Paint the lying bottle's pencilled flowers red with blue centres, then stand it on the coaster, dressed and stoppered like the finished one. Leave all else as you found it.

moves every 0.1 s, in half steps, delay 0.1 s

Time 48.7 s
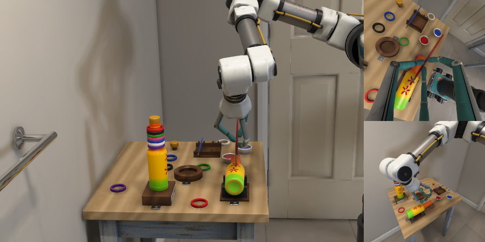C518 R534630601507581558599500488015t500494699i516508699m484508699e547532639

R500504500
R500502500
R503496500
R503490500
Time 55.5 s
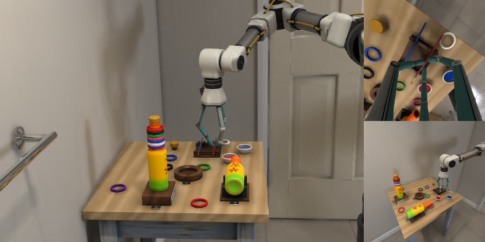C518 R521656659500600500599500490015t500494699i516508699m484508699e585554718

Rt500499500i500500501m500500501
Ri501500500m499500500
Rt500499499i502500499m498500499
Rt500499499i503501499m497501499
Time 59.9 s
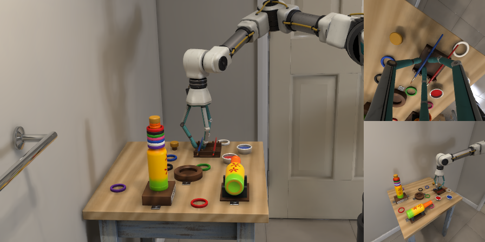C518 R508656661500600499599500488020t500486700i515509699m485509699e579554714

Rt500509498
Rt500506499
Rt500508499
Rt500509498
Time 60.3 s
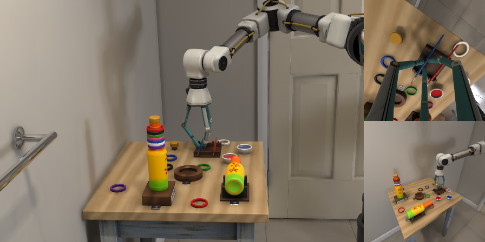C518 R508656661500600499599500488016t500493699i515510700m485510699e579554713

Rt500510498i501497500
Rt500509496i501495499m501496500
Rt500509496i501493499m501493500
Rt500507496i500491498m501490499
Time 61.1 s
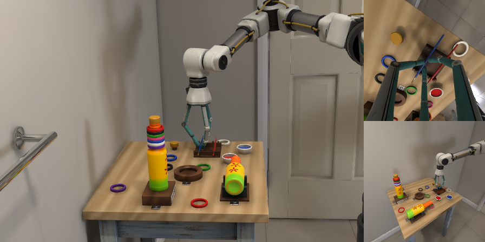C518 R508655661500600499599500488015t500494699i516509699m485509700e579554714

R567444508532500496500
R601444512548500494500
R626448515559500491500
R637452517566500491500
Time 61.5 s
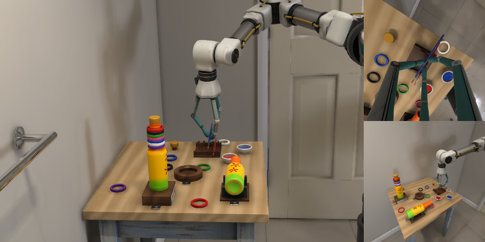C518 R519646664501599517599500488015t500494699i516509699m485509700e581548713

R634456520566500491500
R625464519560500492500e466458457
R602480515549500493500
R569500510534500495500
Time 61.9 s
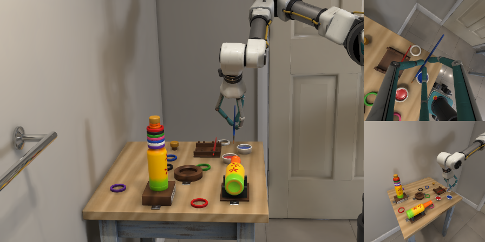C518 R540639669505587549599501489015t500494699i516509699m485509700e577541709

R539510505
R517510502
hold
R504500498501500498500
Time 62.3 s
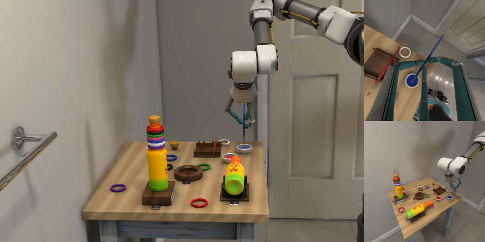C518 R547640671506581558599500489015t500494699i516509699m485509700e573539704

hold
hold
R503510500
R504520501
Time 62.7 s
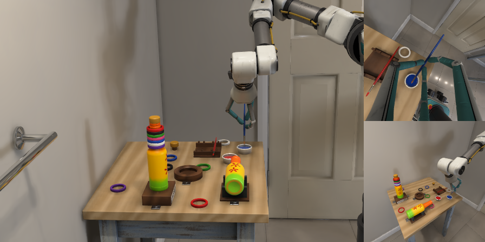C518 R547640671507581558599500489015t500494699i516509699m485509700e573539704

R504530501
R503530503
R503522500
R501510498
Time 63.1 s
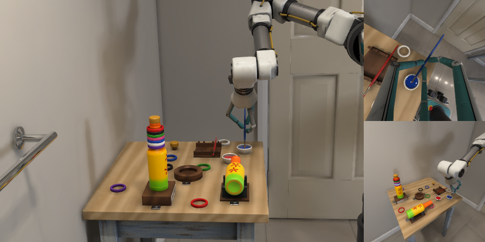C518 R547645672507581558599500489015t500494699i516509699m485509700e572542704

R503490497
R501472496
R497452482
R492438464
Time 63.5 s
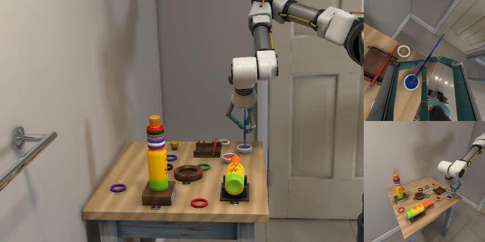C518 R548644671507581558599500489015t500494699i516509699m485509700e572542704

R479440423e464460444
R470450389e438462411
R463462361
R459466347
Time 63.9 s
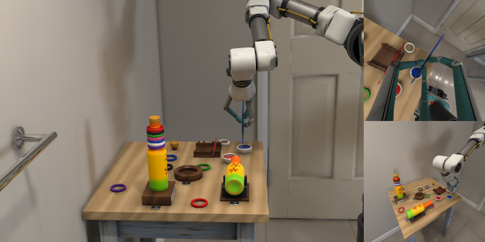C518 R544635660506581558599500489015t500494699i516509699m485509700e568536697

R459466344
R462468344e440470359
R460468345e452462349
R459468347e462466352
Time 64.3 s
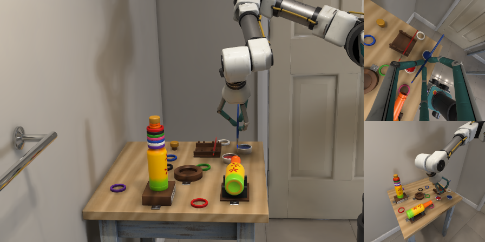C518 R537630636507581559599500489015t500494699i516509699m485509700e555533676

R464474356e469486369
R468482373
R479496409
R488508444
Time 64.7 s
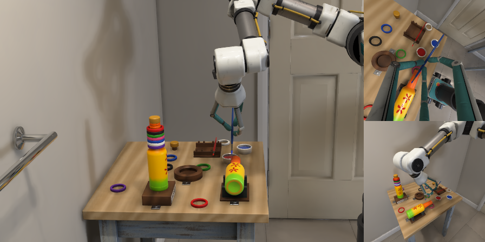C518 R531627613507581559599500489015t500494699i516509699m485509700e550529653

R494512473
hold
R501504496
hold
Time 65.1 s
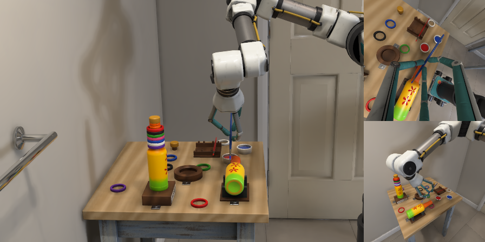C518 R530628608507581559599500489015t500494699i516509699m485509700e548531646

hold
hold
hold
R502496489
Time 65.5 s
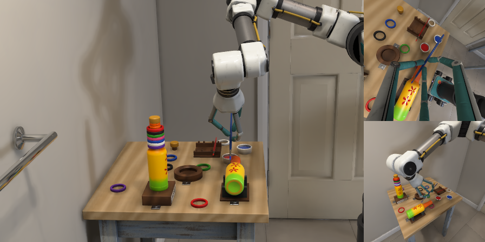C518 R530629608507581558599500489015t500494699i516509699m485509700e548531647

R503496479
R503494463
R504494450
R506496441
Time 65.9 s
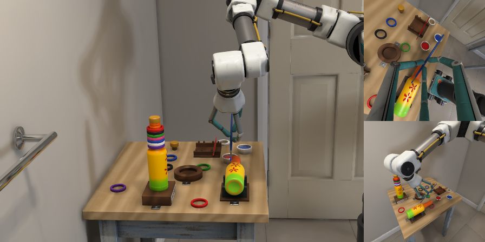C518 R530628605507581558599500489015t500494699i516509699m485509700e547532644

R505500440e495508445
R507504447
R504506459
R504504474
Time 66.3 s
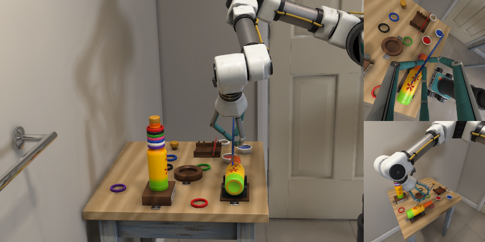C518 R531628596507581559599500489015t500494699i516509699m485509700e547533636

hold
R502504494
R501506498
R503508500
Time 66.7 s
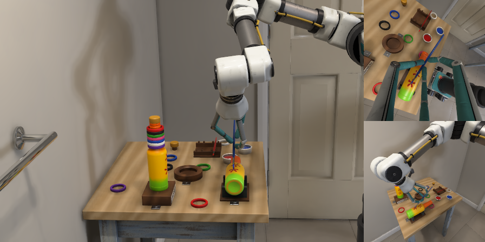C518 R531629594507581558599500489015t500494699i516509699m485509700e546533634

hold
R504502498
hold
R501492498
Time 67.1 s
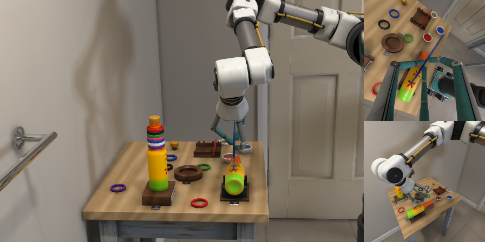C518 R531630594507581558599500489015t500494699i516509699m485508700e546534634

R500486500
R500482503
R503484508
R512488532
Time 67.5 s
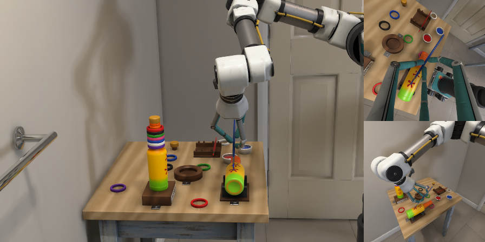C518 R531629595507581558599500489015t500494699i516509699m485508700e546534634

R521494555
R520496553
hold
hold
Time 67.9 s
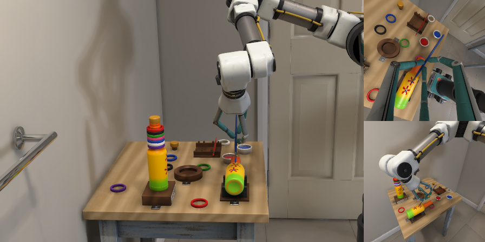C518 R534628602507581558599500489015t500494699i516509699m485508700e547532641

hold
hold
R501502498
R500506500e500500497
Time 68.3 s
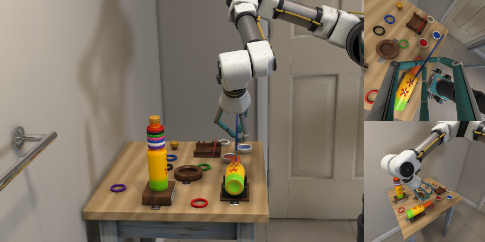C518 R534628603507581558599500489015t500494699i516509699m485508700e547532642

R500510500
R500510500
R501508498
R501506498
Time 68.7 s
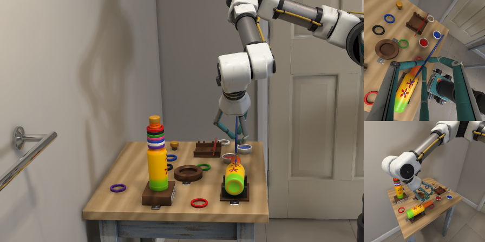C518 R534629603507581558599500489015t500494699i516509699m485508700e547532642

hold
hold
R503494497
R503486500
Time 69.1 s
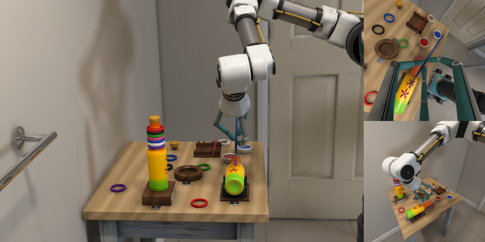C518 R534630603507581558599500489015t500494699i516509699m485508700e547532642

R504482511
R506480521
R506486521
hold
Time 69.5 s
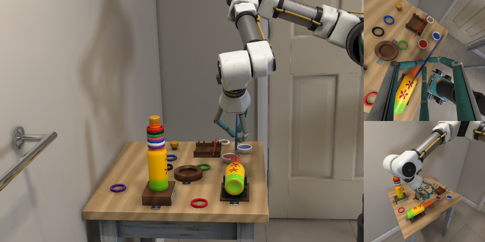C518 R534628605507581558599500489015t500494699i516509699m485508700e548531644

hold
hold
R501498498
hold
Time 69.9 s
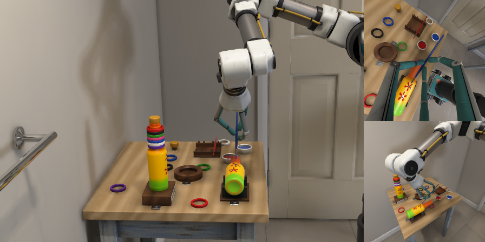C518 R534627606507581558599500489015t500494699i516509699m485508700e548530645

R501492498
R501482498
R495480514496500502500
R484492542487500502500
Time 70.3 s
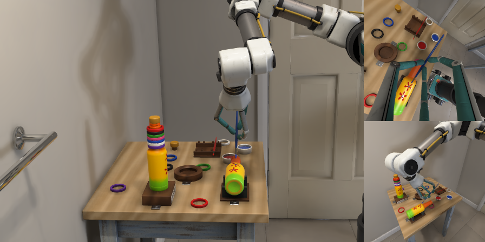C518 R534626606507581558599500489015t500494699i516509699m485508700e548530646

R468512576476500503500e524502625
R456530605465500504500
R447542624459500504500
R446548634455500506500
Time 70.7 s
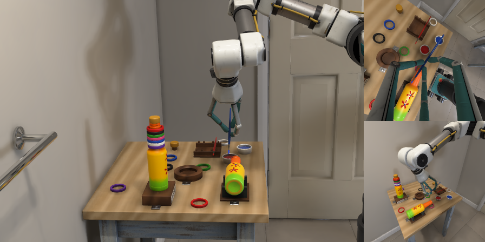C518 R529629617506588547599500489015t500494699i516509699m485508700e551530661

R445552635455498506500e579558689
R445552635457498507500e592564674
R445552633457498507500e596564651
R445552633457500507500
